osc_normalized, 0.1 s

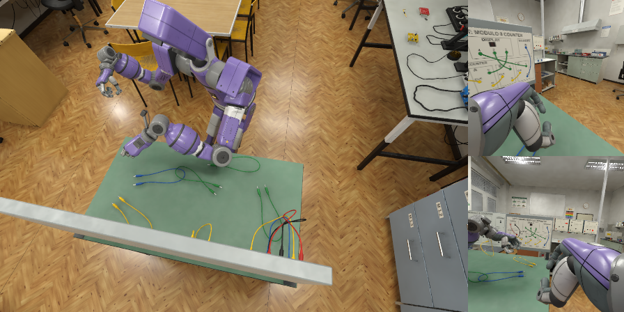R 377 -343 232, 21 63 -75, 88 21 42, 10, tips 18 29 107, 17 65 108, 6 44 74, -10 40 66. L 530 -80 181, 12 -56 -82, -99 0 -14, 10, tips 18 -29 106, 17 -65 108, 6 -43 74, -10 -40 66. Base. Camera 650 629 1018, -37 -32 -87, -59 81 -4

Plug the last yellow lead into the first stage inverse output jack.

[0.000, 0.000, 0.000, 0.000, 0.000, 0.000, 0.79, 0.000, 0.000, 0.000, 0.000, 0.000, 0.000, 0.000, 0.000, 0.000, 0.000, 0.000, 0.000, 0.097, 0.039, -0.066, 0.000, 0.000, 0.000, 0.80, 0.000, 0.000, 0.000, 0.000, 0.000, 0.000, 0.000, 0.000, 0.000, 0.000, 0.000, 0.000, 0.000, 0.000, 0.000]
